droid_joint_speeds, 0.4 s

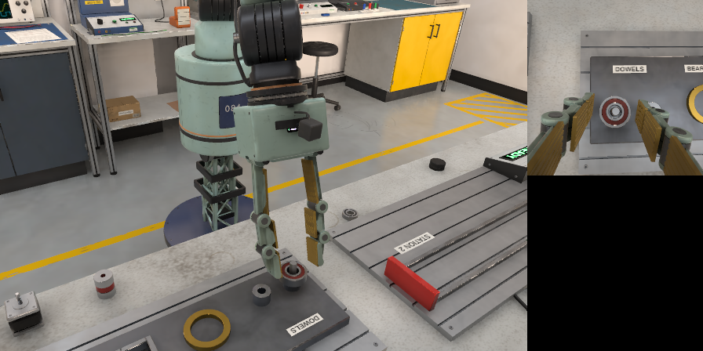R joints 23 48 92 14 20 154, 937 -348 945, 36 -6 -93, -16 -99 0, 61. Torso joints 161. Camera 1328 -677 1389, -71 48 -51, 54 84 3

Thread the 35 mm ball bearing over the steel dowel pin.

[-0.11, -0.20, 0.25, -0.04, -0.03, 0.06, 0.68, 0.000]
